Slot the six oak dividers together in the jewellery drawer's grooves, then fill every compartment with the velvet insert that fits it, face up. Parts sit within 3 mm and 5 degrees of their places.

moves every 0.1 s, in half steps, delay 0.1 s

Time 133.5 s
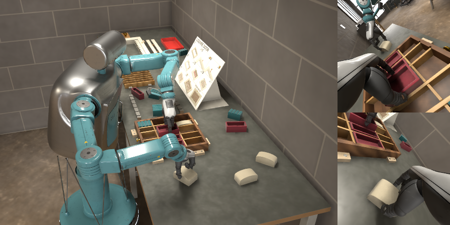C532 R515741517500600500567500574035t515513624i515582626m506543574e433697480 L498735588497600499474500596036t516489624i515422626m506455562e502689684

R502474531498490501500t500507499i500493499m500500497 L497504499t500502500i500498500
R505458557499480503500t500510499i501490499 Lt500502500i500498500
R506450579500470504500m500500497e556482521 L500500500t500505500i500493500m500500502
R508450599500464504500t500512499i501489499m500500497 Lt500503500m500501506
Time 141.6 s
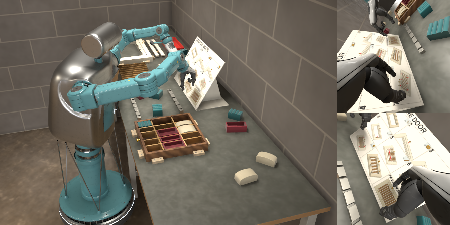C532 R526721668500600500572500569042t515508624i515585625m507544574e476677586 L509721740517598511445500584028t515483624i515424625m506457575e426692780

B497506500
B497507500
B497508500
B496508500
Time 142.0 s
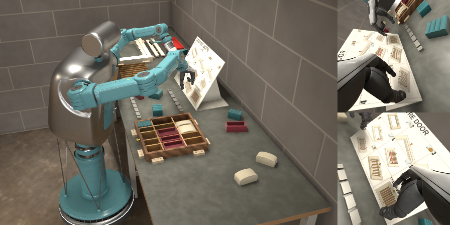C532 R525721671500600500572500569042t515508624i515585625m507544574e475677589 L508721743517598511445500584028t515483624i515424625m506457575e425692783

B496508501
B496509500
B496510500
B496510500
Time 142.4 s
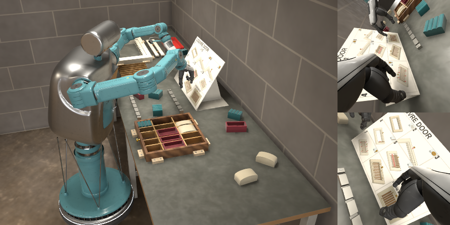C532 R523721675500600500572500569042t515508624i515585625m507544574e474677593 L507721747517598511445500584028t515483624i515424625m506457575e424692787

B496509500
B496509500
B496510500
B496510500
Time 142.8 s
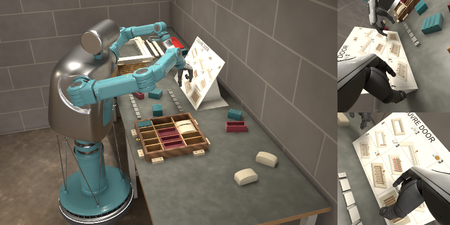C532 R522721680500600500572500569042t515508624i515585625m507544574e473677597 L505721751517598511445500584028t515483624i515424625m506457575e423692791

B496510500
B496509500
B496509500
B496509500
